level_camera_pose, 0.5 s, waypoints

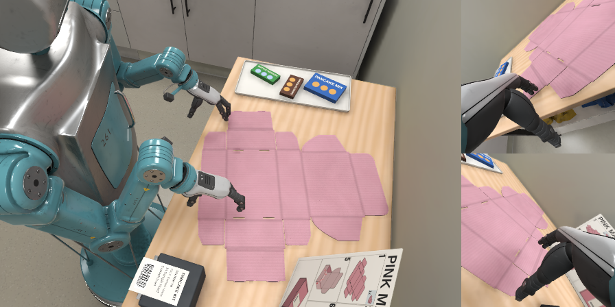R -40 723 374, 0 100 0, 100 0 -2, 96, tips 15 -12 123, 21 106 124, 4 106 125. L -75 814 738, -5 100 0, -100 -5 2, 96, tips 15 12 123, 21 -106 124, 4 -106 125. Base. Camera 848, 0 81 58, 100 0 0
R490681343500600500600500498096t500500500i500500500m500500500 L481704435495600500400495502096t500500500i500500500m500500500 B500500500

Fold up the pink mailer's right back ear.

R490681344500600500600500498096 L481704435494600500400494502096 B504493513
